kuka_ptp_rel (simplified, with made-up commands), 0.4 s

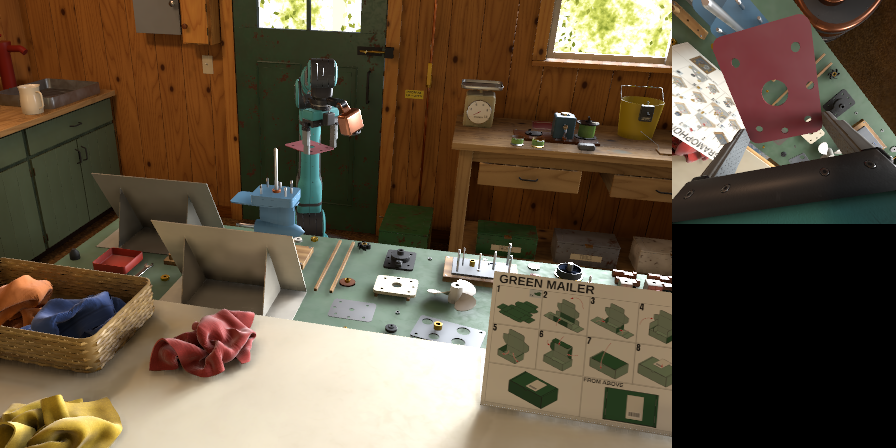R joints -19 4 73 -1 103 -39, 638 194 425, 1 -1 -100, -85 53 -1, 101. Base. Camera 2351 628 967, -89 -20 -41, -22 97 2

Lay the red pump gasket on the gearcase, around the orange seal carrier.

PTP_REL {A1 5.05, A2 -3.34, A3 3.15, A4 0.49, A5 0.01, A6 -20.36}
GRIP(92.9)
